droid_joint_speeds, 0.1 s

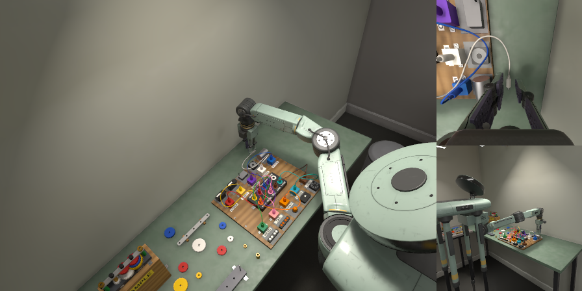R joints 58 109 -100 67 -69 88 99, 799 -256 69, 0 0 -100, 100 -3 0, 24. Torso joints 583. Base. Camera 157 437 1129, 53 -42 -73, -72 -68 -14

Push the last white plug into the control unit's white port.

[0.04, -0.14, -0.11, 0.10, -0.10, -0.16, 0.07, 0.80, 0.001, 0.000, 0.000, 0.00]
